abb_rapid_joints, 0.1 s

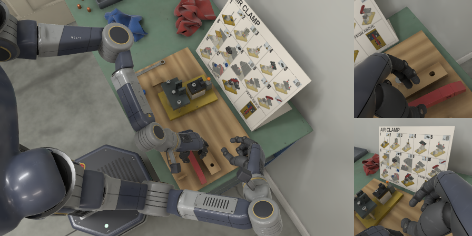R joints 29 42 11 76 59 -115 -10, 495 -275 258, -24 73 -64, 95 32 0, 11, tips 16 29 124, 15 66 125, 6 44 74, -10 40 66, -21 39 60. L joints -18 64 -94 72 27 -71 106, 417 -220 88, -2 -23 -97, -100 6 0, 34, tips 15 -22 125, 24 -71 125, 7 -72 125, -10 -40 67, -21 -39 60. Torso joints 696. Base. Camera 267 -411 1049, 16 33 -93, 88 -48 -2
T_ROB_R: MoveAbsJ [29.2,41.5,11.0,75.8,58.6,-115.2,-9.8], vmax, fine, tool0;
T_ROB_R: g_MoveTo 11.3;
T_ROB_R: Set_thumb [15.5,28.7,124.2];
T_ROB_R: Set_index [15.2,66.1,125.1];
T_ROB_R: Set_middle [6.2,43.7,74.1];
T_ROB_R: Set_ring [-9.5,40.2,66.2];
T_ROB_R: Set_little [-21.1,38.7,59.9];
T_ROB_L: MoveAbsJ [-18.3,64.4,-94.2,72.4,26.8,-71.0,105.7], vmax, fine, tool0;
T_ROB_L: g_MoveTo 34.1;
T_ROB_L: Set_thumb [15.3,-22.3,124.7];
T_ROB_L: Set_index [23.8,-71.0,125.5];
T_ROB_L: Set_middle [6.5,-71.7,125.0];
T_ROB_L: Set_ring [-9.9,-40.1,66.6];
T_ROB_L: Set_little [-21.4,-38.9,59.6];
Set_torso [696.1];
Set_base [0.0,0.0,0.0];

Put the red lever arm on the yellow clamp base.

T_ROB_R: g_MoveTo 11.2;
T_ROB_R: Set_thumb [15.4,28.7,124.2];
T_ROB_R: Set_index [14.6,66.0,125.0];
T_ROB_R: Set_middle [6.1,43.9,74.3];
T_ROB_R: Set_ring [-9.6,40.4,66.1];
T_ROB_R: Set_little [-21.3,39.2,59.3];
T_ROB_L: MoveAbsJ [-19.2,63.3,-94.4,70.6,25.9,-69.8,106.0], vmax, fine, tool0;
T_ROB_L: Set_thumb [15.4,-22.3,124.7];
T_ROB_L: Set_index [23.8,-71.1,125.5];
T_ROB_L: Set_ring [-10.7,-40.1,66.1];
T_ROB_L: Set_little [-21.2,-38.8,59.5];
Set_base [0.0,0.1,0.0];
